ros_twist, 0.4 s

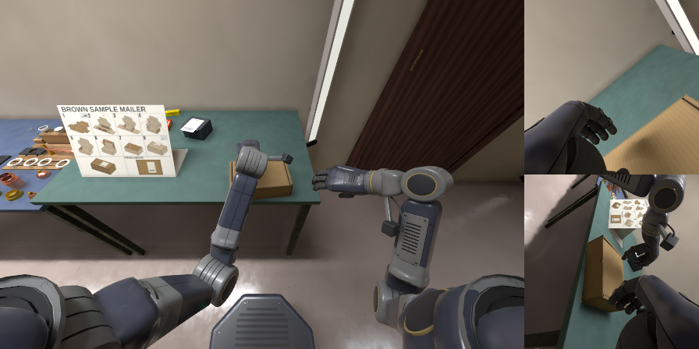R 432 -210 935, 42 -1 -91, 30 94 14, 65, tips 15 7 124, 21 87 125, 4 87 126, -13 87 121, -27 88 110. L 586 34 920, 32 7 -95, -94 -7 -32, 47, tips 15 -16 124, 21 -78 125, 4 -78 125, -12 -79 122, -28 -81 109. Base. Head 0 49. Camera 111 -1 1381, 66 0 -75, 0 -100 0

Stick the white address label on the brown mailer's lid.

right_twist: {linear: {x: 0.001, y: -0.001, z: 0.002}, angular: {x: 0.00, y: 0.00, z: 0.00}}
right_gripper: {position: 0.065}
right_thumb: {thumb_x: 0.000, thumb_y: 0.000, thumb_z: 0.000}
right_index: {index_x: 0.000, index_y: 0.000, index_z: 0.000}
right_middle: {middle_x: 0.000, middle_y: 0.000, middle_z: 0.000}
right_ring: {ring_x: 0.000, ring_y: 0.000, ring_z: 0.000}
right_little: {little_x: 0.000, little_y: 0.000, little_z: 0.000}
left_twist: {linear: {x: 0.141, y: 0.035, z: 0.038}, angular: {x: 0.14, y: -0.71, z: -0.02}}
left_gripper: {position: 0.047}
left_thumb: {thumb_x: 0.000, thumb_y: 0.000, thumb_z: 0.000}
left_index: {index_x: 0.000, index_y: 0.000, index_z: 0.000}
left_middle: {middle_x: 0.000, middle_y: 0.000, middle_z: 0.000}
left_ring: {ring_x: 0.000, ring_y: 0.000, ring_z: 0.000}
left_little: {little_x: 0.000, little_y: 0.000, little_z: 0.000}
cmd_vel: {linear: {x: 0.000, y: 0.000}, angular: {z: 0.000}}
head: {pan: 0.00, tilt: 0.00}
